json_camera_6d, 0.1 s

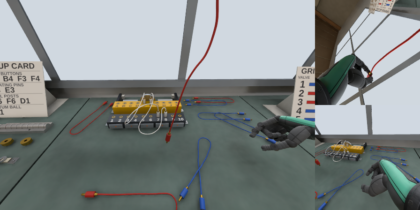R 318 109 348, -67 62 41, -5 -58 81, 18, tips 15 24 124, 15 69 126, 6 44 74, -10 40 66, -22 39 59. L 97 -351 82, -5 -69 73, -100 2 -5, 4, tips 16 -32 124, 16 -58 126, 6 -45 64, -10 -42 57, -22 -41 52. Base. Camera 430, 1 -82 -58
{"right": {"position": [0.318, 0.109, 0.348], "rotation": [-0.739, -0.525, -0.421, -0.048, -0.582, 0.811], "gripper": 0.018, "thumb": [0.015, 0.024, 0.124], "index": [0.015, 0.069, 0.126], "middle": [0.006, 0.044, 0.074], "ring": [-0.010, 0.040, 0.066], "little": [-0.022, 0.039, 0.059]}, "left": {"position": [0.097, -0.351, 0.082], "rotation": [-0.015, 0.727, 0.687, -0.999, 0.023, -0.046], "gripper": 0.004, "thumb": [0.016, -0.032, 0.124], "index": [0.016, -0.058, 0.126], "middle": [0.006, -0.045, 0.064], "ring": [-0.010, -0.042, 0.057], "little": [-0.022, -0.041, 0.052]}, "base": [0.000, 0.000, 0.000]}

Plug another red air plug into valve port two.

{"right": {"position": [0.318, 0.109, 0.348], "rotation": [-0.739, -0.525, -0.421, -0.048, -0.582, 0.811], "gripper": 0.017, "thumb": [0.015, 0.023, 0.124], "index": [0.015, 0.070, 0.126], "middle": [0.006, 0.044, 0.074], "ring": [-0.010, 0.040, 0.066], "little": [-0.021, 0.040, 0.059]}, "left": {"position": [0.097, -0.351, 0.082], "rotation": [-0.015, 0.727, 0.687, -0.999, 0.023, -0.046], "gripper": 0.000, "thumb": [0.016, -0.040, 0.122], "index": [0.017, -0.050, 0.123], "middle": [0.006, -0.046, 0.063], "ring": [-0.010, -0.042, 0.057], "little": [-0.021, -0.042, 0.052]}, "base": [0.000, 0.000, 0.000]}
